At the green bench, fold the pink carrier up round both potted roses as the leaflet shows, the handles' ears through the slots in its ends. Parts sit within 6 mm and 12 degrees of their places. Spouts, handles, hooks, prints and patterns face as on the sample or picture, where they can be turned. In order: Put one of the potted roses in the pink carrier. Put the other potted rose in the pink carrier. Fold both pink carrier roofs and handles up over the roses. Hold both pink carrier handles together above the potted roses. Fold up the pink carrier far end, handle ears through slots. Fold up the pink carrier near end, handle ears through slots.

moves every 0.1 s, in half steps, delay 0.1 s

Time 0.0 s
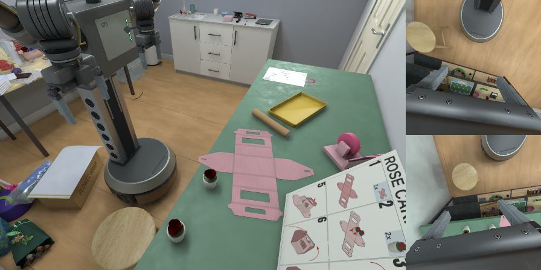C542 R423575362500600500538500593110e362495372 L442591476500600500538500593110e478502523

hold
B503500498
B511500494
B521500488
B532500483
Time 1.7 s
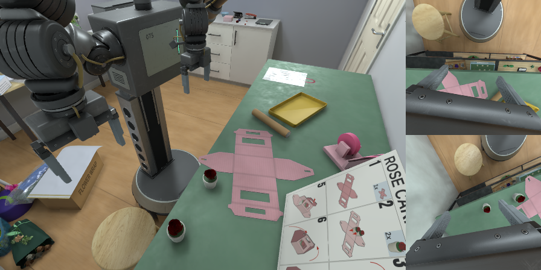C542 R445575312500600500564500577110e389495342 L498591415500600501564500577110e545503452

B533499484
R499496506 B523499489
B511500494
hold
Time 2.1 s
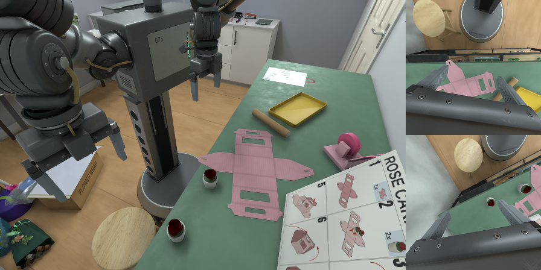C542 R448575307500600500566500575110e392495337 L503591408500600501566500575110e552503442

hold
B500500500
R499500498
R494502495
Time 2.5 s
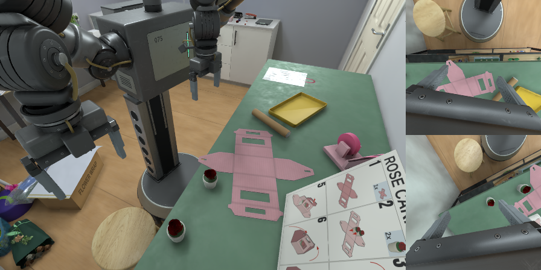C542 R447574307500600500565500576110e393495337 L502591409500600500566500576110e552502442

R485502496501502497500
R473500497
R463502496501504494500e466508507
R459506494e461510510
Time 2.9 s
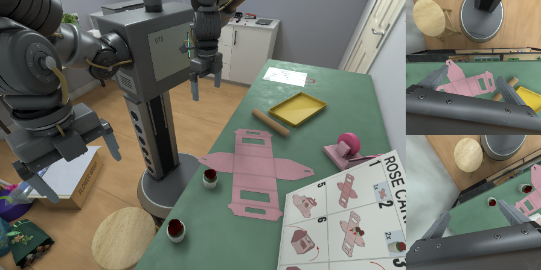C542 R443575306502600500567498575110e388496337 L502591409500600500566500576110e552502442

R455510495503502493500e452516511
R451514495503502493500e444524510
R446518499503502491500e437530511
R445526501505502489500e436538510
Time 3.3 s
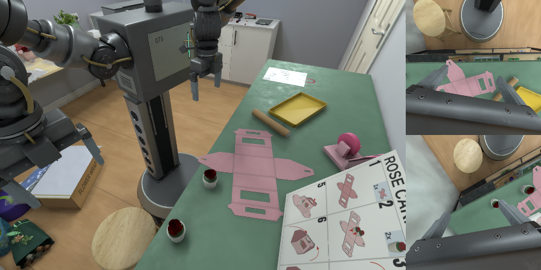C542 R432578305508600503568492573110e377501339 L502591408500600500566500576110e552502442

R447532507506500488500e436546510
R452540511508498487500e437552507
R460548516510496486500e439560506
R469556519511492485500
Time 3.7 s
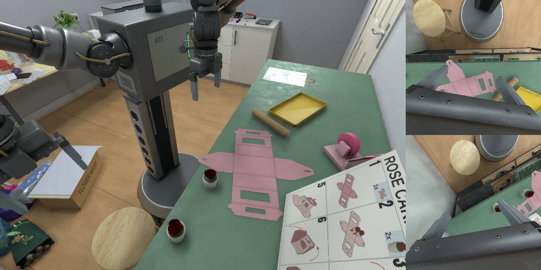C542 R423585307516598508566483573110e364511341 L502591409500600500566500576110e552502442

R478562525510488483500
R490566528510484483500e455582495
R504568534512482482500e466586489
R519570538512478482500e476592483
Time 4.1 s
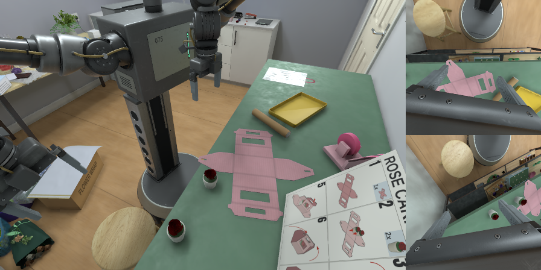C542 R421598312527595517555470578110e355527340 L502591409500600500566500576110e552503442

R534568542511474480500e488592479
R546564546509468482500e501588473
R555558547509464482500e513586467
R563552549506460481500e524582461
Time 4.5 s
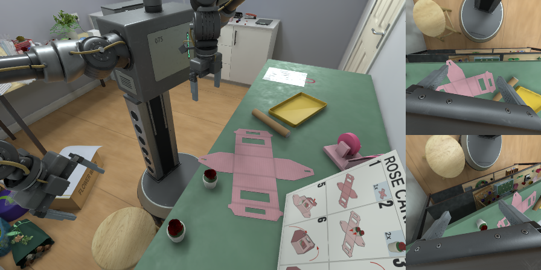C542 R430612322534588532530457585110e354545335 L502591409500600500566500576110e552503442

R570544549504458481500e538570459
R573534549501456484500
R570526549500456486500
R569520547496454488500e561536458
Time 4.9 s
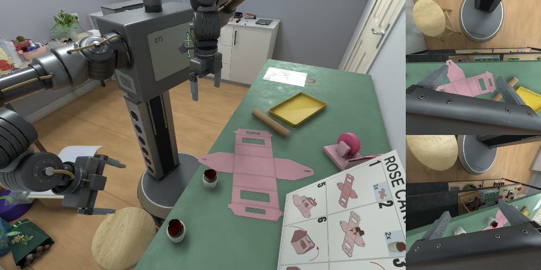C542 R444619332532584543498455589110e364557327 L502591408500600500566500576110e552502442

R564514543494454487500e564520459
R559508540490452490500e569504460
R551504535490454492500e570494464
R544500528487456495500e569486467
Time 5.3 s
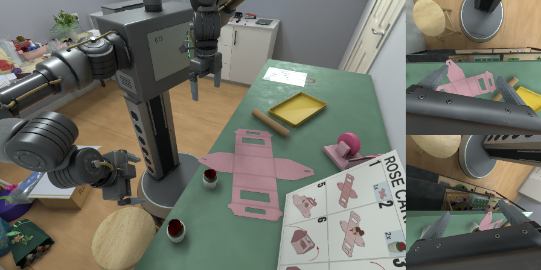C542 R454621339525585547470460587110e377559319 L502591409500600500566500576110e552503442

R536496521486458497500e570478471
R530494518484458499500e567474471
R523492513484462499500e558468479
R517492508486464500500e554464483
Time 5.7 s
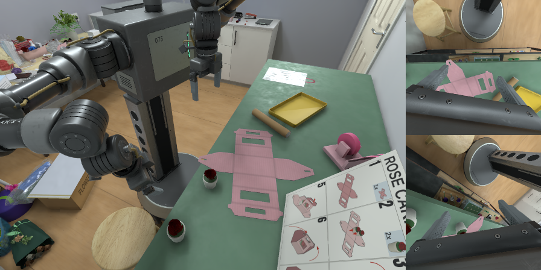C542 R461620343512590543444471577110e390554314 L502591409500600500566500576110e552502442

R511490502484470501500e549464490
R509490499485472503500e548460492
R505490497487476502500e539462497
R504490495488478504500e534464496
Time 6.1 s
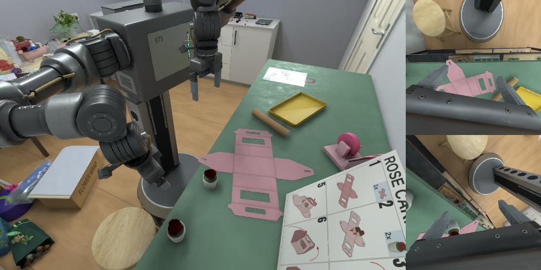C542 R463618342504593536432476569110e399547312 L502591409500600500566500576110e552502442

R501490494489482502500e526472499
R499492496491486504500e520476498
R499494496492490503500e514476500
R499496496494494502500
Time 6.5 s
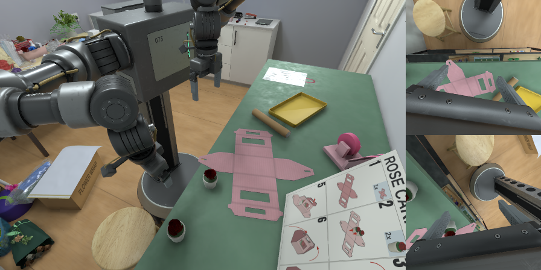C542 R463616341499595530425479563110e404542312 L502591409500600500566500576110e552503442

hold
R500498500
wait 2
R508502487494500502495e516484501 L500504493501492502500
R517504471488498504483e533472502 L501510484501482504495
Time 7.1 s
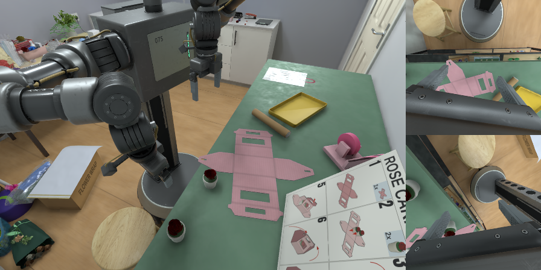C542 R463616341498596529425480563110e405540312 L502591408500600500565500576110e552503442

R531508447478498508500e558456504 L502516474502472506500
R542512427471498510482e578444507 L502518467501464509494
R551512412462498512500e597438514 L501520466501460509500
R552510406460498513487e601452516 L501522466501460509497
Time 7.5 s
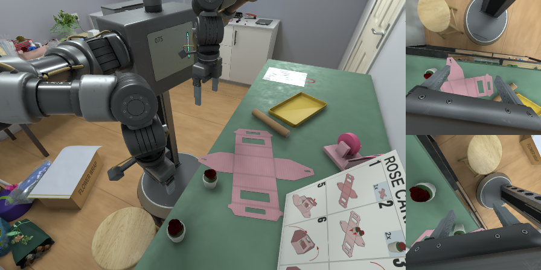C542 R470618327492599510425487565079e419530314 L502594402495600501545502589102e554508439

R552510406459498511500e599472517 L499522467501460509500
R548510414462500512495e592486517 L498520465500460510497
R537508433470500509500e575488517 L499520464500460510500
R524504457480498506500e553484517 L499520464500460510497
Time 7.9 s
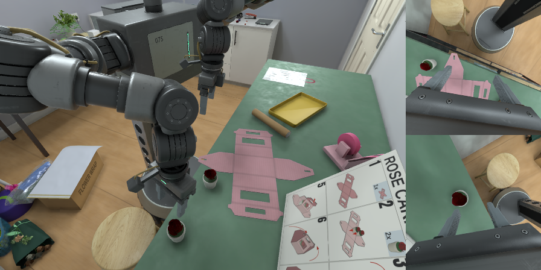C542 R480620311484598486425497566062e437525317 L502599395488599499519503598096e556514436

R511502478489498502500e530486511 L499520464500462510500
R506500491 L499520464498462508497
R501500497497500499500 L498520462498460508500
L498520462498460508497
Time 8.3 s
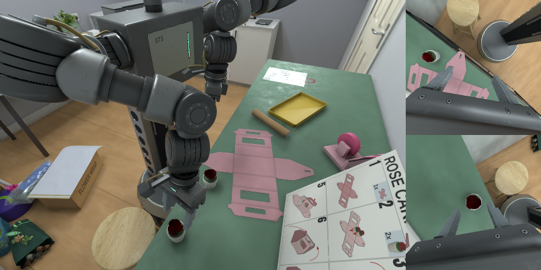C542 R481620308483597481424500566062e441523319 L502603388483598495492504600090e558521434

L501520463497460509500
L501520463497460509496
L501520463497460509500
L501518463496460508497
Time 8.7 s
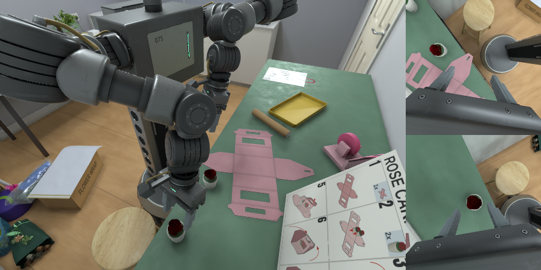C542 R481621308483597480424500565062e441523318 L503606381479597489468504595083e560527432

L501520463496460508500
L502520460496460508497
L502520460496462508500
L503520462493460507497
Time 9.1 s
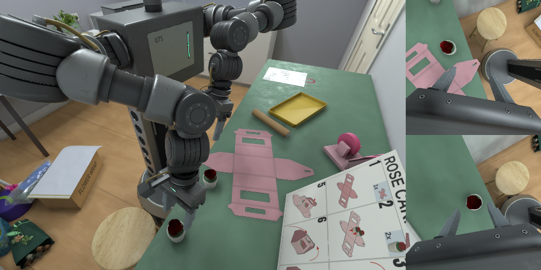C542 R481621308483597480424500565062e441523319 L503611373478595480441503580077e560533430

L504520463493460507500
L503520462493460507497
L503518462493460507500
L503520462493460507497
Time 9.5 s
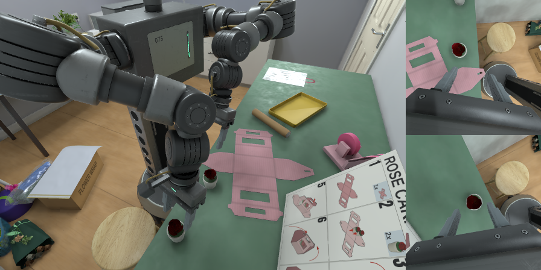C542 R481621308483597480424500565062e441523318 L503614366480594471423503564071e560539429

L504520461493460507500
L506520462493460505496
L506520462493460505500
L504518463492462506500
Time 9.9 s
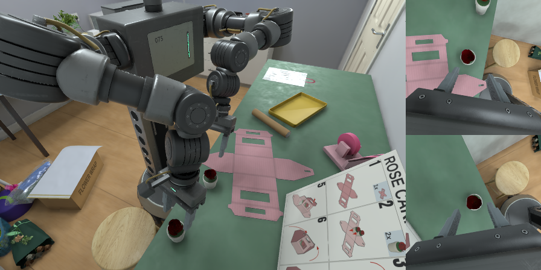C542 R481621308483597480424500565062e441523319 L504618358485591462408502540064e557544426

L503516469493468505500
L504512478495476503500
L504506488497486502500
L501502494498494501500
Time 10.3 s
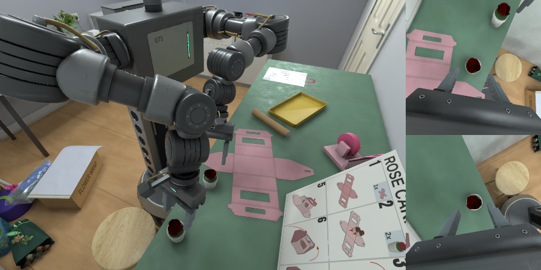C542 R481621308483597480424500565062e441523319 L505621353491589456402500521064e555548424

L499500498
hold
hold
hold
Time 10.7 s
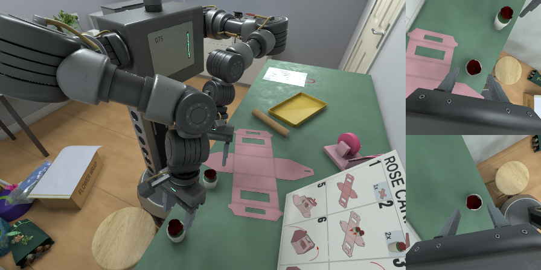C542 R481621308483597480424500565062e441523318 L505621352491589456402500520064e555548424

R500510500500500500497 L499510498500500500497
R497524499 L497522492
R494546495 L496542483
R489560488500502500497 L495556475499500498497
R488568486 L492564471
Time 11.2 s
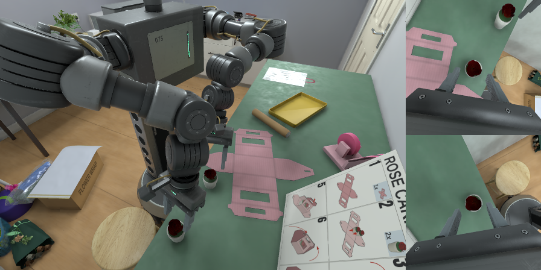C542 R481627307483597481424500566056e441529317 L505627350491589456402500519058e553553422

R489562488500500500497 L492558471500500500497
R492548491 L495544479
R494532495 L497530485
R496516498 L500514493
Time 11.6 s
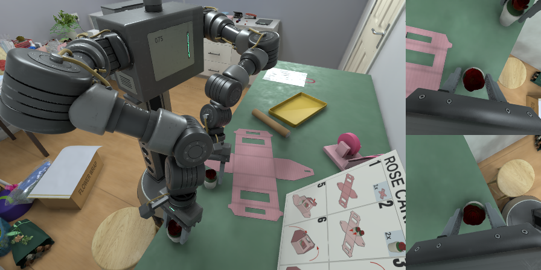C542 R479638305482597481425499566053e442536315 L503638345491589456402500520055e549560420

hold
hold
R498500501500500500497 L499500503498500501497
hold
